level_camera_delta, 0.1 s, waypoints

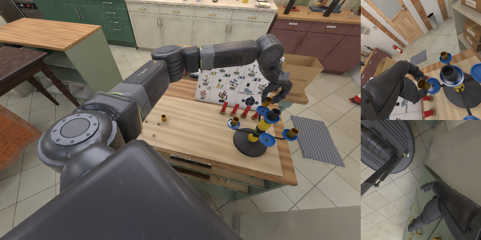R 245 717 -246, -47 48 -74, 42 86 30, 96, tips 15 -12 123, 24 105 124, 6 106 125, -10 40 66, -21 39 60. L 366 393 396, 0 100 0, -100 0 -1, 20, tips 16 -26 124, 24 -61 125, 6 -61 125, -10 -42 56, -22 -42 51. Base. Head 44 53. Camera 1451, 0 80 60, 100 0 0

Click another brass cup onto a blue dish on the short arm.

R499500500500500500500t500500500i499500500m500500500r500500500l499500501 L501501500500500500485t501480493i499509497m500510496r500500500l501501501 B500500500 E496499
